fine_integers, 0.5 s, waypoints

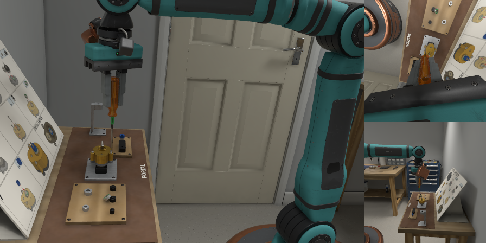R 649 20 179, -1 0 -100, 90 43 -1, 19. Camera 691 760 433, -24 -90 -36, -97 22 11
64923,1952,17928,-16808,-26487,118,1907

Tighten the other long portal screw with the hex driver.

64837,1892,17996,1932,-31368,69,41
